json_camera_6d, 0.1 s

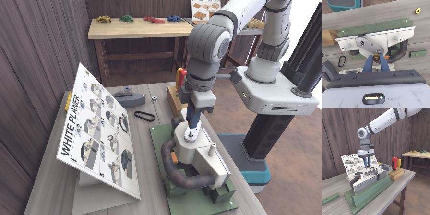R 88 38 505, -4 78 63, 18 63 -76, 21. Base. Camera 537, 4 -78 -63
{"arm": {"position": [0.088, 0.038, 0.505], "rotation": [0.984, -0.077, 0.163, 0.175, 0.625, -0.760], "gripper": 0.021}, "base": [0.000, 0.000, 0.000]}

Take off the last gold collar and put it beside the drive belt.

{"arm": {"position": [0.073, -0.002, 0.528], "rotation": [0.999, 0.027, 0.036, 0.011, 0.630, -0.777], "gripper": 0.000}, "base": [0.000, 0.000, 0.000]}
